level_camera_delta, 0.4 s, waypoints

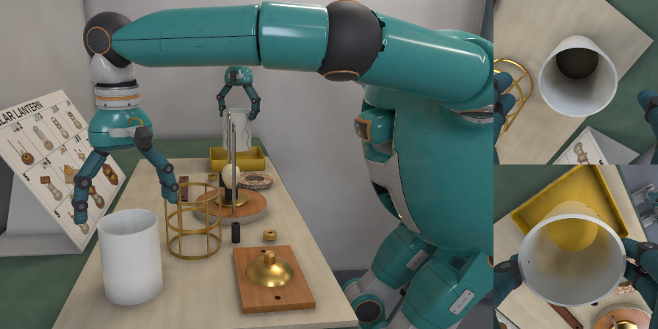R -24 222 1175, 0 100 0, 92 0 -38, 84, tips 0 -54 145, 12 47 147, -12 46 147. L -178 239 532, 0 100 0, -80 0 -60, 120, tips 0 70 145, 12 -68 147, -12 -68 147. Base. Camera 403, 0 31 95, 100 -1 0

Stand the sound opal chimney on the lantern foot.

R498534501500500500485t500522499i500482498m500484499 L500534503500500500501t500500500i500500500m500501500
